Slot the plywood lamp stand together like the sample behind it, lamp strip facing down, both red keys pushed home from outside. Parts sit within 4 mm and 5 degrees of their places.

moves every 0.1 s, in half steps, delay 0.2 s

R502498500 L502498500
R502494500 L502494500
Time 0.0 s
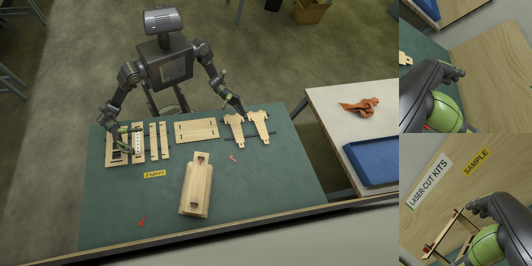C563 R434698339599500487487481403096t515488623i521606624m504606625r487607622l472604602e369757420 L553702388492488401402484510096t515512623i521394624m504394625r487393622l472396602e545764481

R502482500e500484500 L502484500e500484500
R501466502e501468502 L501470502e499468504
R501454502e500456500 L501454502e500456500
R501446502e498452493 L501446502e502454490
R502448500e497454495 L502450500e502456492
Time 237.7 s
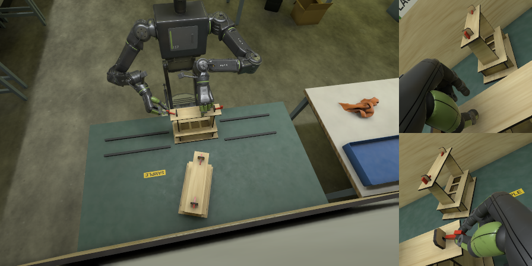C563 R465703383587547486479512403000t516540625i517556626m507545562r490543556l478542551e380721455 L512703384504597476483524595013t515473624i516433626m506456574r490460566l479461559e576676446

R501498502498500500500 L502504500t500502501
R503498503496498501500 Lt500503501
L501502502
R502500500498496501500
R502500500
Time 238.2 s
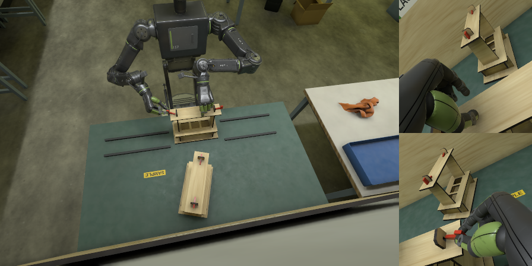C563 R465703383587547486479510403000t516540625i517556626m507545562r490543556l478542551e380721456 L512703384504597476483524596014t515473624i516433626m506456574r490460566l479461559e576676446

R501500502496496499500
R503498503
R501498502496498501500 Lt500503501
R503498503t502513495
R505500503498498501500
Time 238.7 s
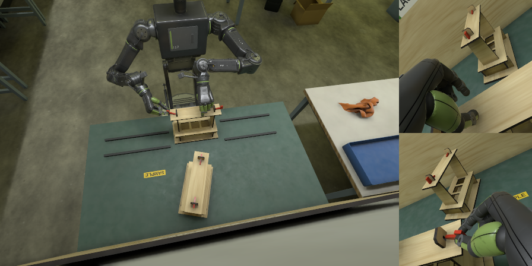C563 R465703383588546488482508402000t516540625i517556626m507545562r490543556l478542551e379721457 L512703384504597476483524595014t515473624i516433626m506456574r490460566l479461559e576676446

R506498501
R505498503
Lt499504500
R503498505500496500500
R501498502500492500500
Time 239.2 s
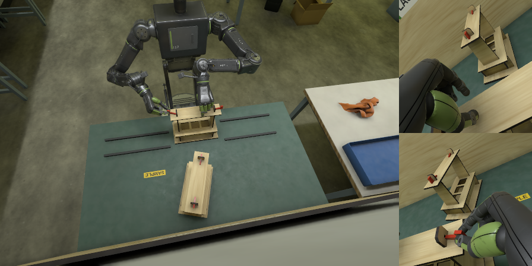C563 R466704383588547488483506402000t516540625i517556626m507545562r490543556l478542551e379721457 L512703384504597476483524595014t515473625i516433626m506456574r490460566l479461559e576676446

R501498496500488500500
R502498492500482500500 Lt500504501
R502498490500478500500
R502498490500478500500
R504500491500478500500
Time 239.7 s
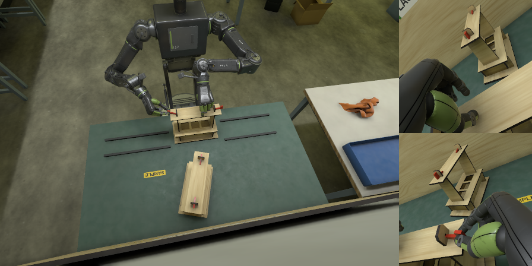C563 R466703382589546498494506400000t516540625i517555626m507545562r490543556l478542551e378719455 L512703384504597476483524595014t515473624i516433626m506456574r490460566l479461559e576676446

R504500491500478500500 L501504502
R504500491500480500500
R506498493500486502500
R505498497500492502500
R504498501500496500500
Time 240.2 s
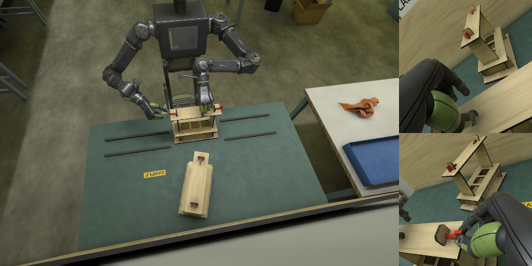C563 R466704379587546515514506401000t516540625i517555626m507545562r490543556l478542551e377715451 L512703384504597476483524595014t515473624i516433626m506456574r490460566l479461559e576676446

hold
hold
Rt501510497i501489496 Lt501505501
Rt500503499i500496499
Rt500499500i500501500
Rt500497500i500503500
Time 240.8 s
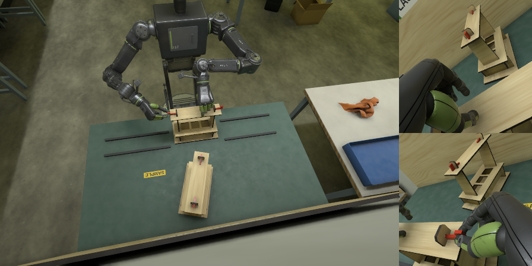C563 R466703379587546517516506402000t516539625i517556626m507545562r490543556l478542551e378714449 L512703384504597476483524595014t515474624i516433626m506456574r490460566l479461559e576676446

Rt501495500i500505500
Rt500492499i499506499m500499505r500498503l500498504
Rt499495500i499503500m500499504r500499503l500499503
Rm500499508r500498506l501498506
Rm500500505r500500504l501500503
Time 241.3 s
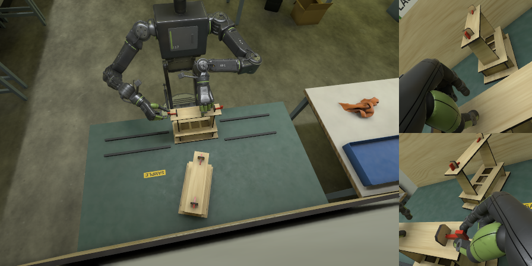C563 R467704379587546517516506402005t516533624i516562625m507544565r490542558l478541553e378714449 L512703384504597476483524595014t515474624i516433626m506456574r490460566l479461559e576676446

Rr500500504l500500503
Rm500500502r500500502l500500502
R500498502m499500502r500500502
R498498501m499500502 L501500502
R492498500m500500502r500499501l500500501 L500490502
R485498500r500499501 L501476502t500504501
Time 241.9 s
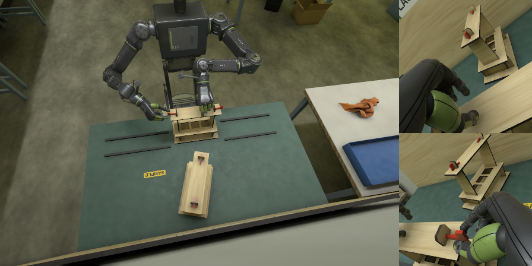C563 R466704379587546517516506402006t515531625i516562626m506544572r490541564l478540558e378714450 L512703384504597476483524595014t515474624i516433626m506456574r490460566l479461559e576676446

R482496499 L509460504499500504500t499500500e511480505
R482496499498498500500t500506500i500494500m500500501r500500501l501499501 L525454508500500508500t500492500i500505500e525480515
R487496501497498497500r500500501 L548458512498500516500t500491499e551492534
R493498502495500495500t500506500i501493500 L570470516498502524500t500492499i500506500e574508556
R500496502495500495500t500506500i501493500 L590480519498502532500t500493499i500506500
